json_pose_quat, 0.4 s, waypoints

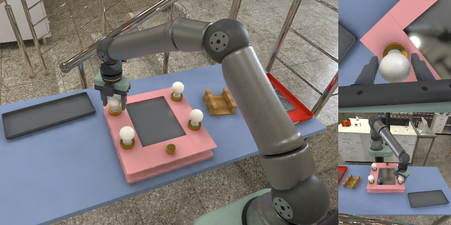R 607 265 964, 1 0 -100, -60 -80 0, 59. Base. Camera -72 414 1626, 62 -34 -71, -41 -91 8
{"arm": {"position": [0.607, 0.265, 0.964], "rotation": [0.001, -0.949, 0.314, -0.004], "gripper": 0.059}, "base": [0.000, 0.000, 0.000]}

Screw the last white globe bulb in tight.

{"arm": {"position": [0.607, 0.264, 0.963], "rotation": [0.001, -0.990, -0.142, 0.000]}}
